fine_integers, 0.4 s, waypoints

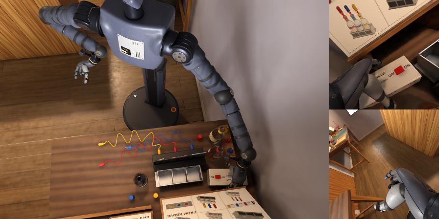R 219 -333 165, 82 3 -57, -20 -92 -35, 53, tips 15 0 124, 15 93 125, 6 43 74, -10 40 66, -22 39 59. L 427 660 80, 0 -21 -98, -93 -35 7, 96, tips 15 17 120, 21 -111 121, 4 -111 123, -11 -109 120, -28 -109 99. Base. Camera 639 340 1350, -33 -11 -94, -36 93 2
21918,-33323,16458,-25491,5100,-13314,5306,1466,8,12428,1504,9313,12532,645,4316,7435,-1010,4020,6624,-2159,3905,5944,42739,66027,7994,24397,-16817,1779,9600,1488,1718,12008,2093,-11080,12126,396,-11133,12267,-1127,-10938,11954,-2817,-10872,9861,0,0,0

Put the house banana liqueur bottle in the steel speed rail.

21993,-33277,16441,-25496,5101,-13315,5285,1474,18,12431,1507,9331,12530,643,4312,7439,-1012,4023,6639,-2107,3922,5850,42966,66185,5220,24409,-16783,1652,9600,1507,1769,11986,2090,-11097,12093,394,-11206,12172,-1260,-11250,11839,-2817,-10771,9961,3,1,-13
